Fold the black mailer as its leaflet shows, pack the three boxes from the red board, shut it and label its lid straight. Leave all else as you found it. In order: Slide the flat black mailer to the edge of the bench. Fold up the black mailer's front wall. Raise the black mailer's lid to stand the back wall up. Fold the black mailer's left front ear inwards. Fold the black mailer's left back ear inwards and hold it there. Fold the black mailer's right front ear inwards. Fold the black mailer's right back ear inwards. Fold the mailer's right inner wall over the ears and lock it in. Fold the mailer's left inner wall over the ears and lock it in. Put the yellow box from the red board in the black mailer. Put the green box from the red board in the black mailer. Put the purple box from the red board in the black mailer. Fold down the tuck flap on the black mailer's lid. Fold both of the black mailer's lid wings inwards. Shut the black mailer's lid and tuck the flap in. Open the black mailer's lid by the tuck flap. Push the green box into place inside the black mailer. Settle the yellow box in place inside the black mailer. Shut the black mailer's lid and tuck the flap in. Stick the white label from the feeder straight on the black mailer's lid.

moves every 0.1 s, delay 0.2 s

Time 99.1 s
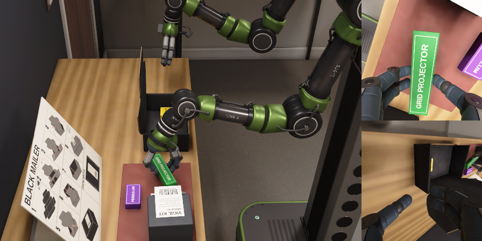C539 R489733621487578438512439421030t500476646i512523647m488523647e578710632 L491755505501600500408501460029t500523645i512477646m488477646e592714517

L525476570503513493500
L518486577503514492500
L510493580503514492500
L500497581502515492500
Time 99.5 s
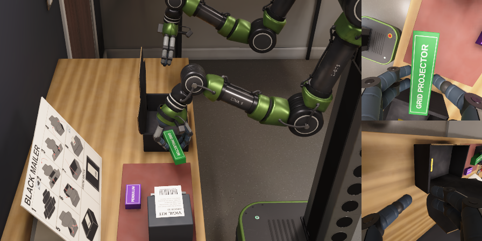C539 R489733621487578438512439421030t500476646i512523647m488523647e578710632 L499744522507600502404507471029t500523645i512477646m488477646e594714519

L491498580502515492500
L479498577502515493500
L472499571502514493500
L476499552501511495500
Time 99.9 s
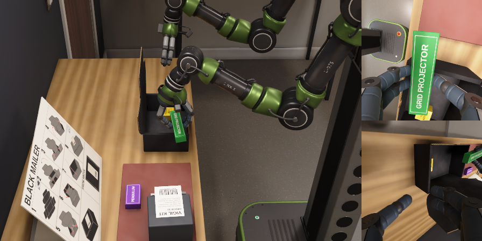C539 R489733621487578438512439421030t500476646i512523647m488523647e578710632 L500743546516599501402516487029t500523645i512477646m488477646e590713525

L485499530
hold
hold
hold
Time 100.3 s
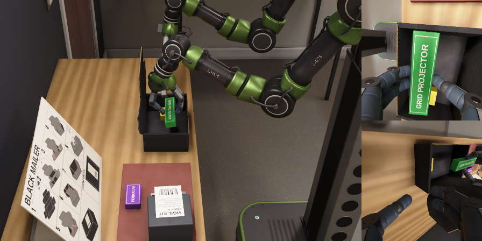C539 R489733622487578438512439421030t500476646i512523647m488523647e578710632 L494743562521598500402521497029t500523645i512477646m488477646e578708532

hold
L500516498501499500500
L499532496502499500500
L499544495
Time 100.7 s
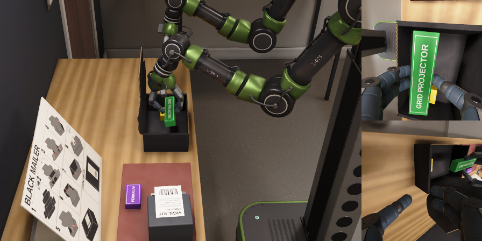C539 R489733622487578438512439421030t500476646i512523647m488523647e578711632 L494743562521598500402521498029t500523645i512477646m488477646e578707533

L499546495
L500540497
L500533498
L501525499
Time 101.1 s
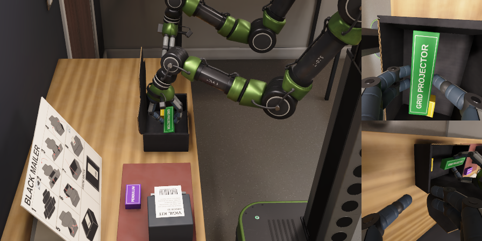C539 R489733622487578438512439421030t500476646i512523647m488523647e578710632 L493757561522598502402522498029t500523645i512477646m488477646e579708531

L501519499t500494499i500505499m500505499
L501513499t500498500i500502500m500502500
L501507499t500501500i500499500m500499500
Lt500502500i500498500m500498500
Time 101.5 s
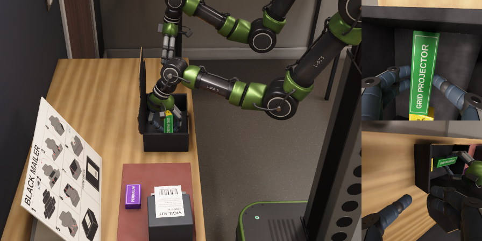C539 R489733622487578438512439421030t500476646i512523647m488523647e578711632 L493764561521598502402521498030t500524645i512477646m488477646e580709531

Lt500503500i500497500m500497500
L501499500t500504500i500496500m500496500
L501497500t500504500i500496500m500496500
L501489500i500497500m500497500
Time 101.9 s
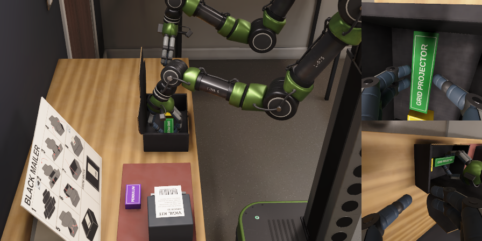C539 R489733622487578438512439421030t500476646i512523647m488523647e578711632 L493765561521598502402521498036t500527645i512474647m488474647e580709531

L501479500t500502500
L501463500
L502451497500498500500t500504500i500496500m500496500
L505445485500491500500t500512500i500488500m500488500
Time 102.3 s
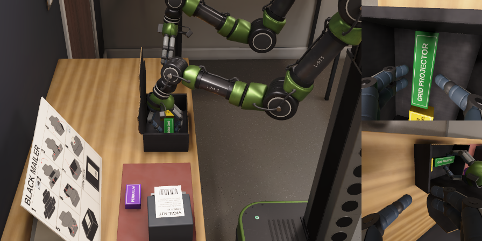C539 R489733622487578438512439421030t500476646i512523647m488523647e578710632 L493762561521598502402521498042t500530645i512471647m488471647e580709531

L509448468500481500500t500520500i500480500m500480500
L510462447500469501500t500523500i500476500m500476500
L510478431501460502500
L504490420501455504500
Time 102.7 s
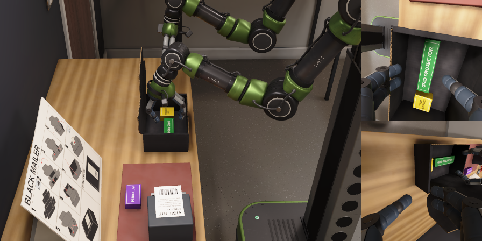C539 R489733622487578438512439421030t500476646i512523647m488523647e578710632 L494746556520598504403521487072t500546646i512456647m488456647e580709530

L497496416500452505500
L490499415499452507500
L484500416498451508500t500501500
L479502418498452509500
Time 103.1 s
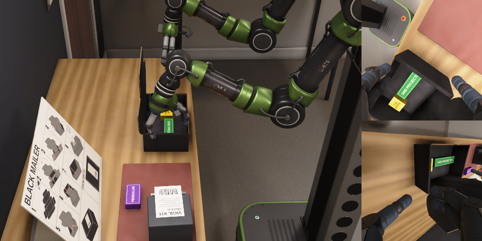C539 R489733621487578438512439421030t500476646i512523647m488523647e578711632 L494743533512598513418518446097t500557645i512443647m488443647e583711524

L474503420497452511500
L468507423496453512500
L464511426494454513500
L461518432493456514500
